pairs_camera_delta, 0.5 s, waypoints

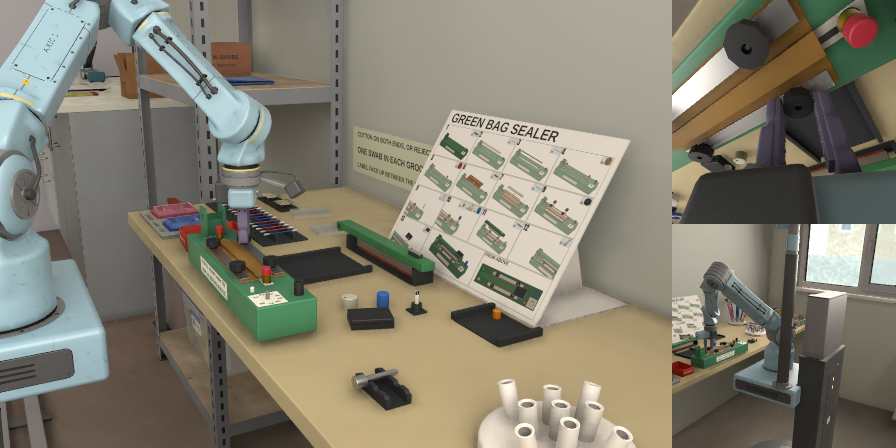R -157 19 1144, -1 96 28, -5 -28 96, 23. Base. Camera 417, 0 -96 -28

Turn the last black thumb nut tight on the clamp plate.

position x=-3 y=+1 z=+0 rotation rx=+0.0 ry=+11.4 rz=+2.9 grip=+15 | base forward=+0 left=+1 turn_left=+0.0
